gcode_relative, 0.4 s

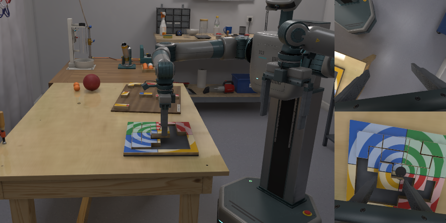R 679 -93 60, 0 0 -100, -53 -85 0, 78. L 603 427 258, 0 0 -100, 0 100 0, 128. Base. Camera 1484 1032 620, -56 -76 -33, -81 58 2

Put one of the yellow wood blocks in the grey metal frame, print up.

T1 G91 G1 X0.7 Y-1.1 Z-4.3 A-0.1 B0.1 C-0.5 S65.6
